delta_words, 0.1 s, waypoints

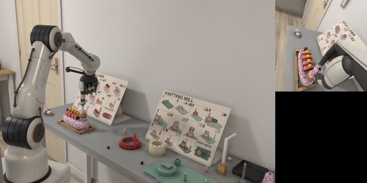R -303 548 1607, -9 100 -4, -16 2 99, 18, tips 21 38 176, 22 92 178, 9 64 89, -14 60 80, -31 59 72. Base. Camera 1552, 1 29 96, 100 -3 0

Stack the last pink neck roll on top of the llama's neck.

R down 17 tipright 1 close 16t501511497i501489497m500500500r499500501l501500500
